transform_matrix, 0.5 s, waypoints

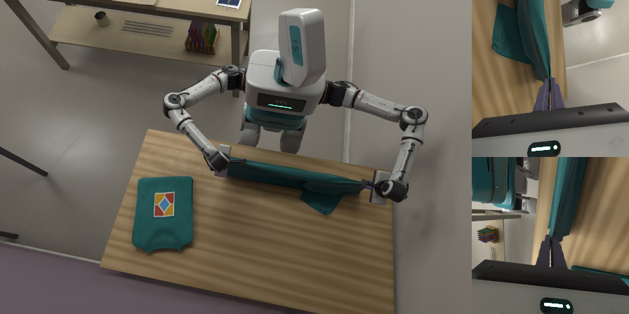R 385 -194 189, -41 -1 -91, 91 1 -41, 4. L 382 431 189, -41 -1 -91, -91 -1 41, 5. Base. Camera 858 -58 1384, -38 -7 -92, -19 98 0
right matrix: -0.007 0.911 -0.413 0.385 1.000 0.005 -0.005 -0.194 -0.002 -0.413 -0.911 0.189; gripper: 0.004
left matrix: 0.013 -0.914 -0.405 0.382 -1.000 -0.011 -0.007 0.431 0.002 0.406 -0.914 0.189; gripper: 0.005
base: 0.000 0.000 0.000

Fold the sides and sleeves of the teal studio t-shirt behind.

right matrix: -0.007 0.917 -0.399 0.422 1.000 0.005 -0.005 -0.194 -0.003 -0.399 -0.917 0.152; gripper: 0.000
left matrix: 0.009 -0.919 -0.394 0.418 -1.000 -0.009 -0.003 0.431 -0.001 0.394 -0.919 0.151; gripper: 0.000
